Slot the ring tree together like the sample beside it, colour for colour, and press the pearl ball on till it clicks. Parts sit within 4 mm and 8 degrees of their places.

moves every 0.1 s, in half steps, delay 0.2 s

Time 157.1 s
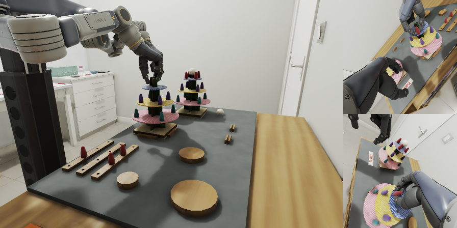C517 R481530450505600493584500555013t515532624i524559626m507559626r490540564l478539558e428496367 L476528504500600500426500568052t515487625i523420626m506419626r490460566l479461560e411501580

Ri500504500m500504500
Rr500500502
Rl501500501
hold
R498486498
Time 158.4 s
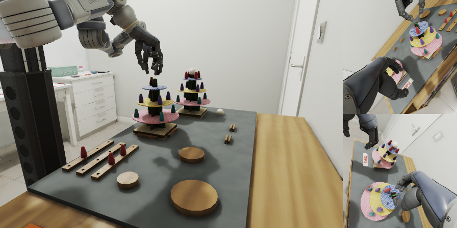C517 R478517443504600493588500547023t515528624i524566626m507566626r490540566l479539559e427488365 L476528504500600500426500568052t515487625i523420626m506419626r490460566l479461560e411501580

R472556413500528500500
R473560417498530500500
R475562419498530502500e443532463
R477564422500530502500e439532464
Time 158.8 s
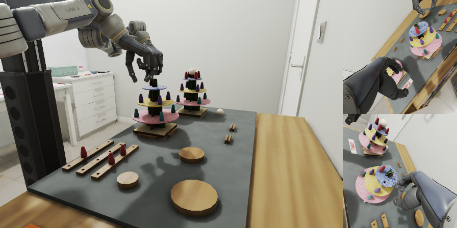C517 R473527424503600492596499528023t515528624i524566626m507566626r490540566l479539559e415494353 L476528504500600500426500568052t515487625i523420626m506419626r490460566l479461560e411501580

R477566422500530500500e436538470
R475566421498530500500e434536472
R475568423498530500500
R478570428500528500500
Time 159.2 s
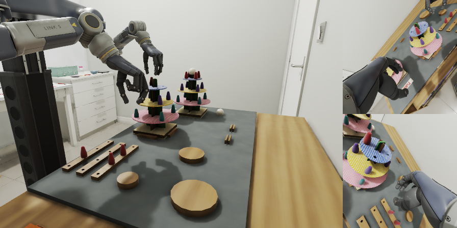C517 R468542407500600492600500505023t515528624i524566626m507566626r490540566l479539559e402502344 L476528504500600500426500568052t515487625i523420626m506419626r490460566l479461560e411501580

R480572434500524500500
R482568448500518500500e448532495
R489556471498512500500e472524502
R495536488498506500500e490516503
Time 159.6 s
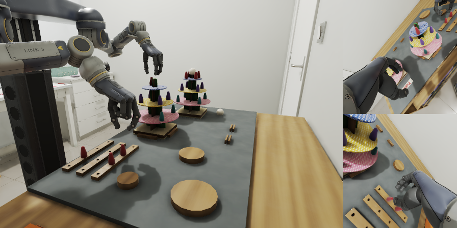C517 R464557392499600492599500485023t515528624i524566626m507566626r490540566l479539559e387511341 L476528504500600500426500568052t515487625i523420626m506419626r490460566l479461560e411501580

R498516498
hold
hold
hold
